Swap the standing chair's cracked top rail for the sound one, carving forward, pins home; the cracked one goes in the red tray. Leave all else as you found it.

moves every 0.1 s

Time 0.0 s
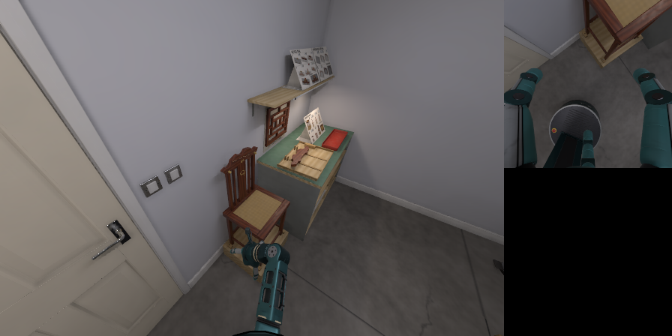C538 R497700345487593534596520482148t500416653i573542653m427542653e505653258 E505537

hold
R492499497501498502500t500506500i495497500m505497500
R479497492503495504500t500512500i490494500m510494500
R464495486505492507500t500511500i490494500m510494500
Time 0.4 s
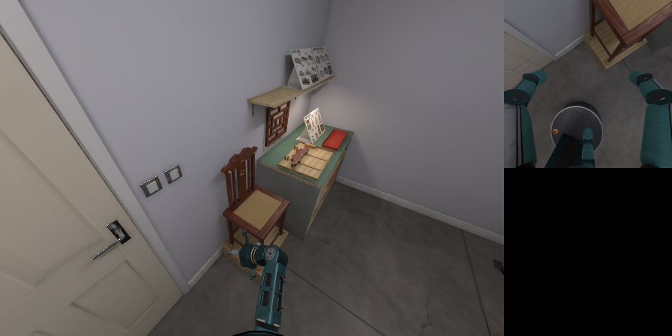C538 R491699343482592536596524487134t500425653i565538653m435538653e504653256 E505537

R454493483506489510500t500509500i491495500m509495500
R448492481507488511500t500506500i491495500m509495500
R447492481507488511500t500505500i491495500m509495500
R447493480507487512500t500505500i491495500m509495500
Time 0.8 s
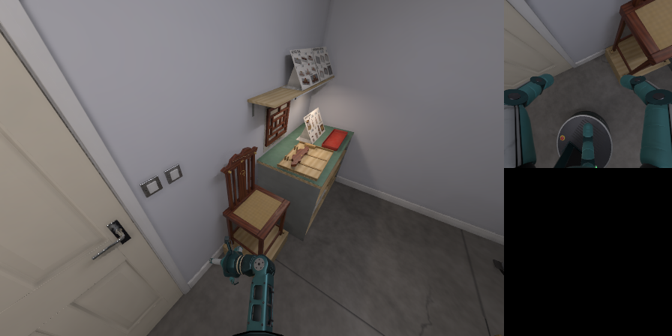C538 R469696335462584539592539506111t500433653i554531653m446531653e501654249 E505537

R447493480507487512500t500507500i491495500m509495500
R447493481507487512500t500508500i490494500m510494500
R448492482507488512500t500508500i490494500m510494500
R455493484506489510500t500508500i490494500m510494500
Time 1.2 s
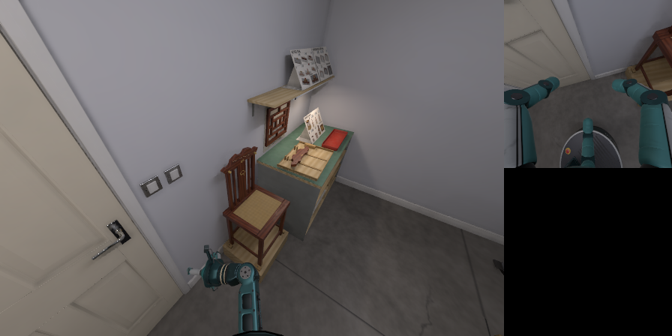C538 R447692327443572539582551526087t500443653i543525653m457525653e500655244 E505537

R465495487505492508500t500508500i490494500m510494500
R479497492503495505500t500508500i489494500m511494500
R491499497t500509500i489494500m511494500
R498500500500499501500t500512500i489494500m511493500
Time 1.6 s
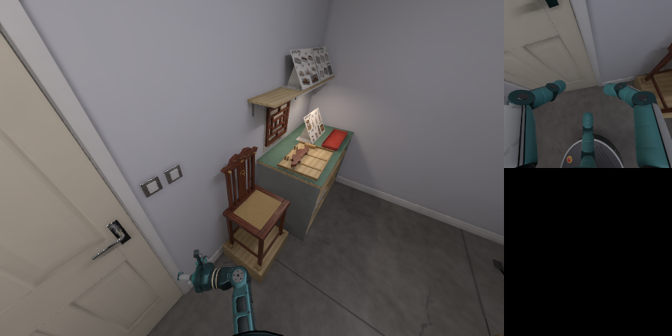C538 R439691325437567538577554533061t500454653i530517653m470517653e500655244 E505537

Rt500512500i489493500m511493500
R501500500t500513499i495497499m505497499
Rt500513499i495497499m505497499
Rt500513500
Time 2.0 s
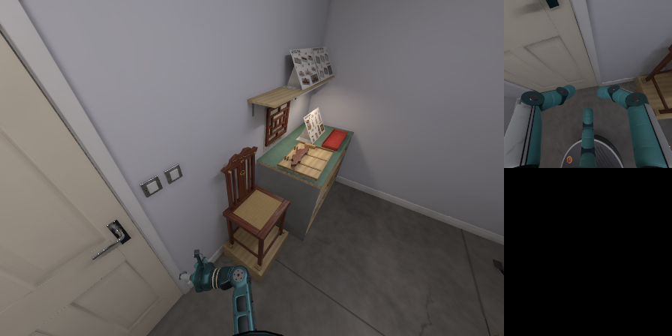C538 R439691324436567537577555533037t500471652i522513652m478513652e500655244 E505537

Rt500503499i492496498m508496498
Rt500501500i500500501m501500500
Rt500502500i499500500m501500500
Rt500510497i492495496m508495496
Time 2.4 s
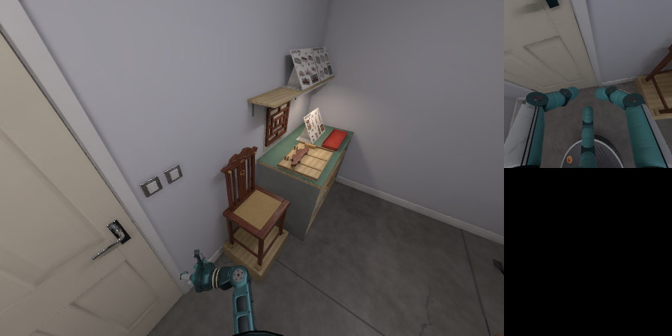C538 R439691324436567537577555533030t500474652i519511652m481511652e500655244 E505537

Rt500502500i501501500m498501501e500504500
Rt500500501
R500499500t500497502e500508499
Re500509500
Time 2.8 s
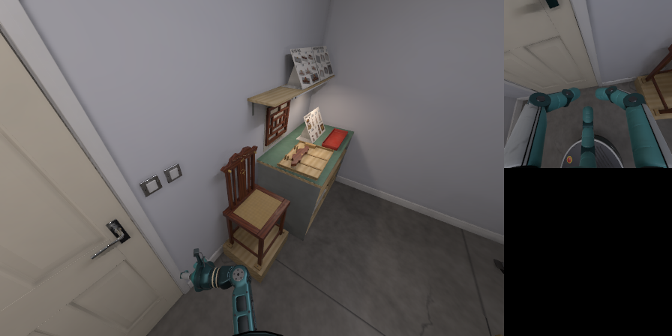C538 R439689325436567537577555533029t500477652i519511652m480511652e500655244 E505537

Re500511499
Re500511500
Re500512500
Re500514500
